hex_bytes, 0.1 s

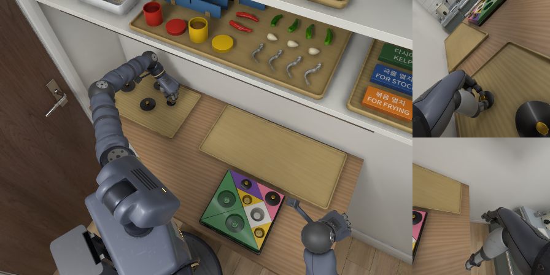R 316 966 249, 0 100 0, 84 0 55, 96, tips 15 -12 123, 21 106 124, 4 106 125, -13 107 122, -28 104 102. L -209 1191 921, 0 100 0, -80 0 60, 2, tips 15 -34 124, 16 -58 125, 7 -44 67, -10 -40 59, -21 -39 53. Base. Camera 2043, -3 86 51, 100 3 0

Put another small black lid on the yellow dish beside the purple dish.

80080080080080080000080080080080080080080080080080080080080080080080C7D4761800800800FFF8008008008008008008008008008017F57F27FB7F27F2800800800
